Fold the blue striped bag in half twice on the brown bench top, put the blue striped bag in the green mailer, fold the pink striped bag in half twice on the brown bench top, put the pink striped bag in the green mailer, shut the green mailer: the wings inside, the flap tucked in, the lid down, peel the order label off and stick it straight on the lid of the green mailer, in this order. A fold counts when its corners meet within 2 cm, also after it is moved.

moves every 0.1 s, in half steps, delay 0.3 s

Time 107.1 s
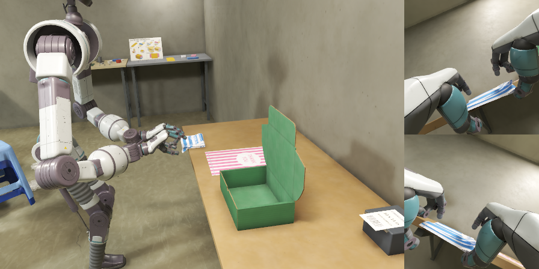C520 R467661645582548531548413507045t521513654i522603655m508554593e366632523 L463666675588548495452588493046t521488653i521397655m509446593e320634751

R516500502 L521502504
R506500500
L501498502
hold
L500500500
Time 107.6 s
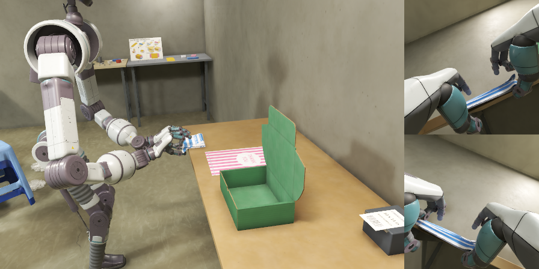C520 R474662646587537532537407506045t521513654i522603655m508554593e372634527 L472667676593537494463593494046t521488653i521397655m509446593e330636750

R502502499t500503500i500497500 Lt500496500i500502500
R504504500t500505500i500495500 L497498499t500495500i500504500
R504504500 L496494500t500495500
R505504502t500504500i500495500 L494494500t500496500i500504500
R504504500t500504500i500495500 L496494500t500496500i500505500
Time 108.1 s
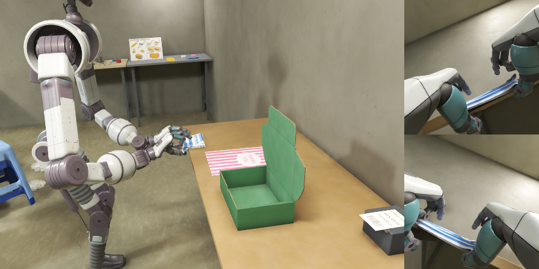C520 R474662646587537532538407506044t522514654i522602655m508554593e372634527 L472666677593537494463593494044t521486653i521398655m509446593e330636750

R506504500t500504500i500495500 L495494498t500496500i500505500
Rt500504500i500495500 L496494500t500496500i501506500
R500500500t499504500i500495500 L496494500t500496500i501507500
R496496500t500504500i501495500 L496494500t500496500i501507500
R494496500t500504500i501495500 L495494498t500496500i500507500
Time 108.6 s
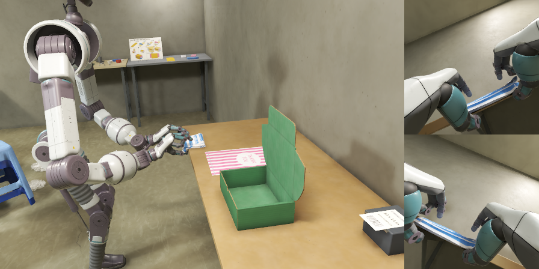C520 R476663646587537532537407506033t522521654i522594655m508554593e373634528 L471665676593537494463593494033t521479653i521406655m509446593e329636751

R494496500t500505500i500495500 L495496498t500496500i501507500
R496496500t500505500i500495500 L496496500t500496500i501507500
R496496500t500505500i500495500 L496496500t500496500i501507500
Rt500505500i501495500 L496496500t500495500i500506500
R496500500t500505500i501495500 L497496497t500495500i500506500
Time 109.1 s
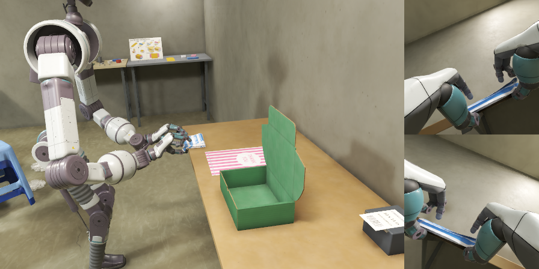C520 R475662646587537532538407506023t521527654i522587655m508554593e372634527 L470664676593537494463593494022t521474653i523416655m509446593e328635751

Rt500506500i501495500 L497496499t500495500i501506500
R496498500t500506500i500495500 L497496499t500495500i501507500
R496498502t500505500i500495500 L497498499t500495500i501506500
Rt500506500i500495500 L497498499t500495500i501506500
R496500502t500506500i501495500 L497498499t500494500i501506500
